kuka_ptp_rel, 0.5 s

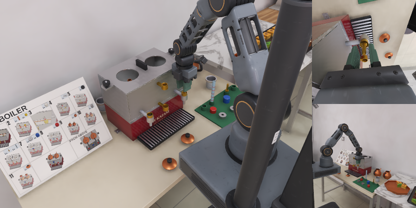R joints 8 29 114 0 36 74, 470 -55 925, 0 0 -100, -99 -15 0, 26. Torso joints 544. Base. Camera -268 540 1604, 66 -40 -63, -55 -83 -5

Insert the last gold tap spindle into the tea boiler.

PTP_REL {A1 9.30, A2 -0.30, A3 -4.71, A4 -0.01, A5 5.31, A6 -16.82}
